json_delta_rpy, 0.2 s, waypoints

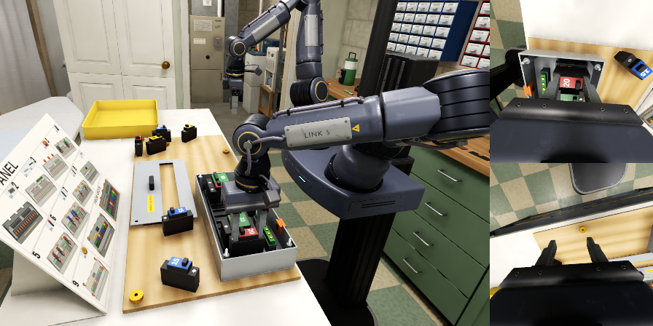R 320 -297 183, 0 0 -100, 13 99 0, 60. L 435 319 102, 0 0 -100, 100 2 0, 43. Base. Camera 602 810 532, -26 -85 -45, -96 27 6

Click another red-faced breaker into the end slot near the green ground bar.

{"right": {"position": {"x": -0.2, "y": -0.2, "z": 0.4}, "rotation": {"roll": 0.0, "pitch": -0.1, "yaw": 0.0}}, "left": {"position": {"x": 0.0, "y": 0.8, "z": -1.7}, "rotation": {"roll": 0.1, "pitch": -0.1, "yaw": 0.2}, "grip": 0.30}, "base": {"forward": -0.1, "left": 0.2, "turn_left": 0.0}}
